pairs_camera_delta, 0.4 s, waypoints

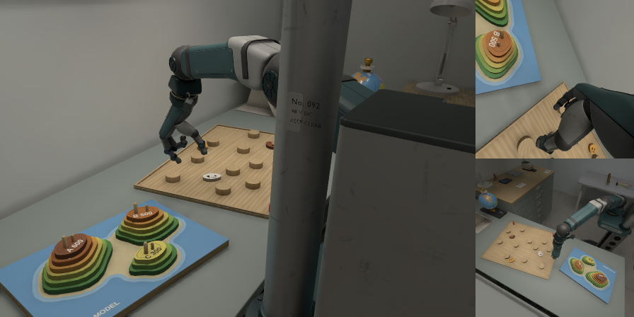R -120 -10 1033, 45 77 45, -88 29 38, 40, tips 15 9 124, 15 84 125, 6 43 74. Base. Camera 541, 3 -91 -40

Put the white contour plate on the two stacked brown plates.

position x=+38 y=-28 z=+66 rotation rx=+4.7 ry=+25.0 rz=+28.5 thumb thumb_x=+0 thumb_y=+0 thumb_z=+0 index index_x=+0 index_y=+0 index_z=+0 middle middle_x=+0 middle_y=+0 middle_z=+0 | base forward=+0 left=+0 turn_left=+0.0
